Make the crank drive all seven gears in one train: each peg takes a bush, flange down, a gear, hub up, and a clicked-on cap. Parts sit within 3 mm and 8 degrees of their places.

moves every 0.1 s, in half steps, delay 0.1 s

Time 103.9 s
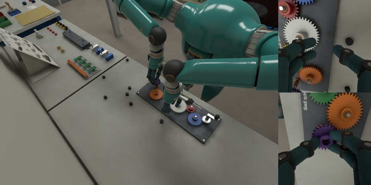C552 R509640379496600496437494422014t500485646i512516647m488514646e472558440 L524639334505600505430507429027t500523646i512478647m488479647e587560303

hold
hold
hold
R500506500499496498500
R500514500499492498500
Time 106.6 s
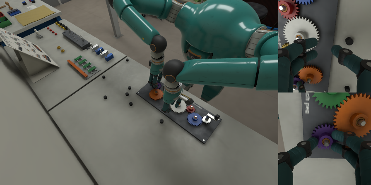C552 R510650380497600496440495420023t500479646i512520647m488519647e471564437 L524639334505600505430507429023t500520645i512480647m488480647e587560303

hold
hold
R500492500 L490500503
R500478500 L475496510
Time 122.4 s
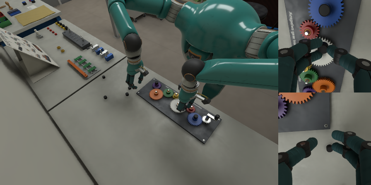C552 R481642373496600495430494429023t500479645i512520646m488519647e468564446 L541640335504600505430506429006t500512645i512489646m488489646e599560300

R432538484 L533510512
R460538489 L514506504
R483526496
hold
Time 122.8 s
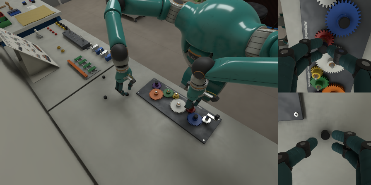C552 R468650370496600496430494429023t500479645i512520646m488519647e466571444 L547641337505600505430507429006t500512645i512489646m488489646e605559299

R500502500
R500500500
hold
R500506500 L500504500
R500520500 L501508502
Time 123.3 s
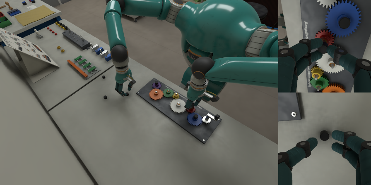C552 R468651370495600495430493429023t500479645i512520646m488519647e466571444 L547641337505600505430507429006t500512645i512489646m488489646e605560299

R500526500 L503512500
R500520500e501504494 L500512500
R500510500 L500512500
L500510500
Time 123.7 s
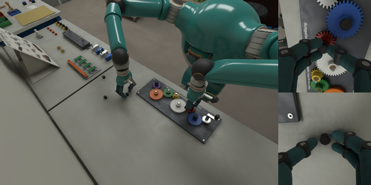C552 R468655370495600495430493429023t500479645i512520646m488519647e465573443 L548644337505600505430507429006t500512645i512489646m488489646e604561298

L500510500
L500512500
L500514500
L502514499
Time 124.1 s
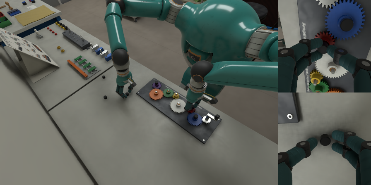C552 R468655371495600495430493429023t500479645i512520646m488519647e465573443 L548645337505600505430507429006t500512644i512489646m488489646e604561298

L500514500
hold
L501508502
L503500500
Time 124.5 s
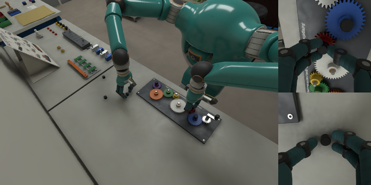C552 R468655371495600495430493429023t500479645i512520646m488519647e465573443 L548646337505600505430507429005t500511644i512489646m488489646e604562298

L500496500
R500500500 L500494500
R500500500 L500492500t500488495i500513495m500511496
Lt500487495
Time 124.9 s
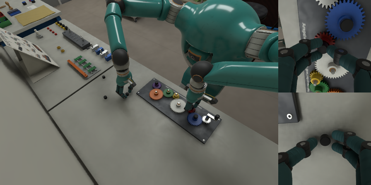C552 R468655370495600495430493429023t500480645i512520646m488519647e465573443 L548645337505600505430507429006t500512644i512489646m488489646e604562298

Lt500485493i500515493m500513494
Lt500482491i500516492m500515493
Lt500481491i500517492
Rt500504500i500495500m500495500 Lt500490496i500508497m500508497
Lt500501500i500500501m500500501
Rt500504500i500495500m500495500 L500494500t500502500i500499500m500498500
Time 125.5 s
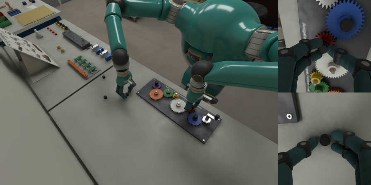C552 R468655370495600495430493429019t500481645i512517647m488517647e465573443 L548645337505600505430507429007t500512645i512488647m488488647e604562298

Rt500504500i500495500m500495500 Lt500503499i500498499m500498499
Rt500504500i500495500m500495500 Lt500503500i500497499m500497499
Rt500504500i500495500m500495500 Lt500505500i500494499m500494499
Rt500501500i500499500m500499500 Li500494500
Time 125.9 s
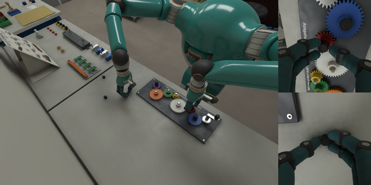C552 R468655370495600495430493429010t500485646i512513647m488512647e465573443 L548644337505600505430507429014t500516645i512485647m488485646e604561298

Rt500508496i500494497m500494497 Li500496500m500496500
Rt500516492i500488494m500488494 Lt500502500i500499500
Rt500521489i500484492m500484492
R500492500t500519490m500485493 L500494500
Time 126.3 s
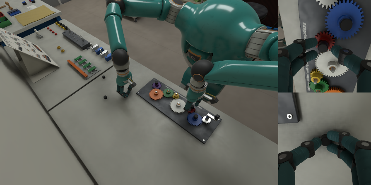C552 R468655370495600495430493429007t500487645i512512646m488510646e465573443 L548644337505600505430507429022t500520645i512480647m488481646e604561298

R502478499t500519491i500484493 L500484500e504488505
R516462497 L503468500e512482505
R539448494 L504454499e521482506
R563448492 L507462496
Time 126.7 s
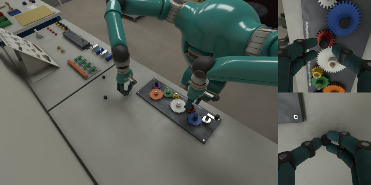C552 R470649370495600495430493429006t500488644i512512646m488510646e466571444 L548639337505600505430507429023t500520645i512480647m488480646e606559299

R580460491 L512486495
R589474489 L510502497
R594484488e522474464
R594490488e524476460
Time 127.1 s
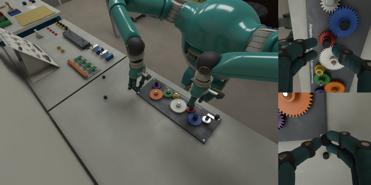C552 R488642368495600495430493429006t500488644i512512646m488510646e469565440 L550636337505600505430507429023t500520645i512480647m488480646e609558299

R589498489e524486454
R575506490e521492459
R552508494e517494470
R527508496
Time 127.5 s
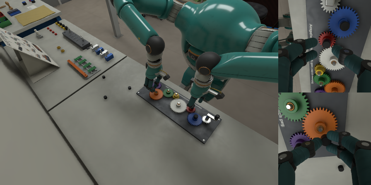C552 R507642365495600495430493429006t500488644i512512646m488510646e475560430 L550637337505600505430507429023t500521645i512480647m488480646e609558299

R512504498
hold
hold
R497508500
R497512500
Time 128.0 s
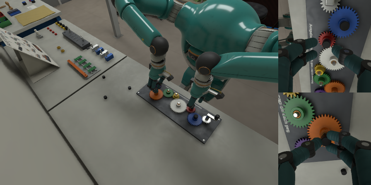C552 R509642365495600495430493429006t500488644i512512646m488510646e476561429 L550636337505600505430507429023t500521645i512480647m488480646e609558299

R499514498
R500512500
R500510500
R500510500
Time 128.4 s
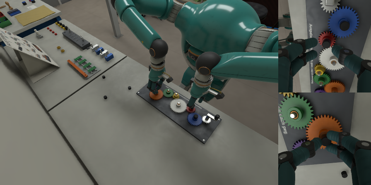C552 R508645365495600495430493429006t500488644i512512646m488510646e475562428 L550636337505600505430507429023t500521645i512480647m488480646e609558299

R500512500
R500512500
R500512500
R500514500i500483493m500487495
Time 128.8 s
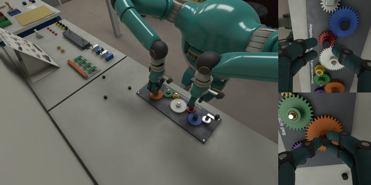C552 R508646365495600494430493429006t500488644i512511646m488509645e475563428 L550636337505600505430507429023t500520645i512480647m488480646e609558299

R500514500
hold
R500504500
R500498500
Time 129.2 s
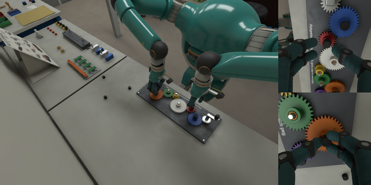C552 R508647365495600494430492429006t500488644i512511646m488510646e475563428 L550636337505600505430507429023t500521645i512480647m488480646e609558299

R500496500
R500492500
hold
hold
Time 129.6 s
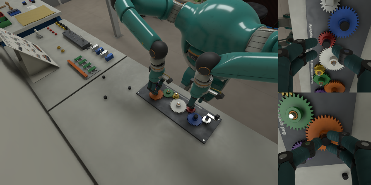C552 R508646365495600495430493429006t500488644i512512646m488510646e475563428 L550636337505600505430507429023t500521645i512480647m488480646e609558299

Rt500514493i500487494m500490495
R502494499t500505498i500495498m500497499
Rt500499500i500501500m500501500
Rt500498500i500502500m500502500
Rt500498500i500503500m500503500
R500498500t500497499i500504499m500503499
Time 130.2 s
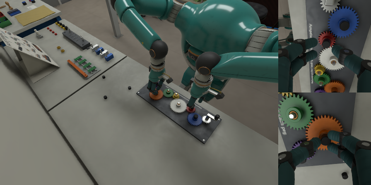C552 R508646365495600495430493429011t500485645i512513647m488512647e475563428 L550636337505600505430507429023t500520645i512480647m488480646e609558299

Rt500495500i500506500m500507500
Rt500496500
Ri500503500m500504500
Ri500501500
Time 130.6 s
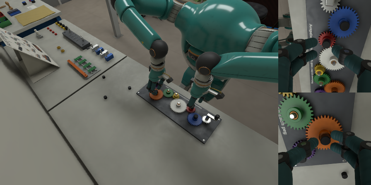C552 R508645365495600495430493429022t500480645i512519647m488519647e475563428 L550636337505600505430507429023t500520645i512480647m488480646e609558299

R500498500
R497490503
R489480506
R463482521
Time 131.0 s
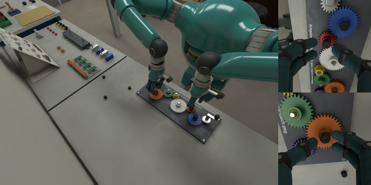C552 R508644365495600495430493429023t500480645i512520647m488519646e475562428 L550636337505600505430507429023t500521645i512480647m488480646e609558299

R433490535e476498559 L498500501
R416498546e473502571 L484498508
R412500547e474508576 L467496517
R410502548e477512576 L441498533
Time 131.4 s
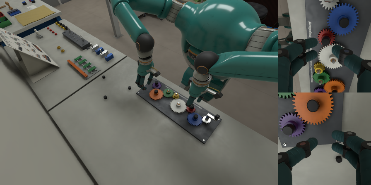C552 R493642373495600495430493429023t500480645i512520647m488519646e471562440 L548636338505600505430507429023t500520645i512480647m488480646e608558299

R410500548e482512572 L419498546
R410500548e486512568 L407500551
R410504548e490516563 L404502553
R410506548e493516558 L402504555
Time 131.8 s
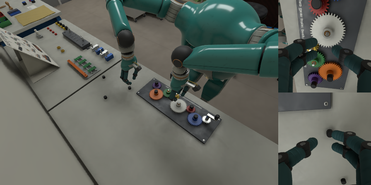C552 R471642385496600495430493429023t500480645i512520647m488519646e466566460 L527636349505600505430507429023t500521645i512480647m488480646e583555308

R410504545 L404506553
R410506545 L401508553
R412508547 L403510552
R410510548 L404510553
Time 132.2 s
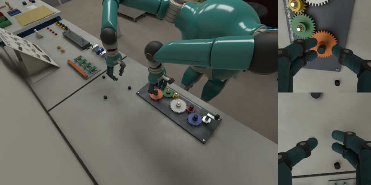C552 R454644394495600495430493429023t500480645i512520647m488519646e465569468 L508637359506600505430508429023t500521645i512480647m488480646e567558317

R412512547e500512528 L404512553
R418518545e499512521 L404516553
R425522538e497514513 L406522552
R448524528e497514505 L409530550
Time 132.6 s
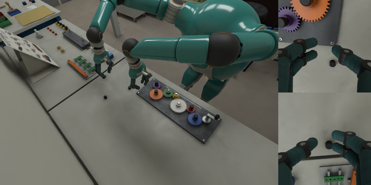C552 R435647405495600495430493429023t500480645i512520647m488519646e465572474 L487640371506600505430508429023t500521645i512480647m488480646e550565332

R473522514e498510504 L418536542
R488514505e498508501 L443536529
L470532514
R502500499 L490520503
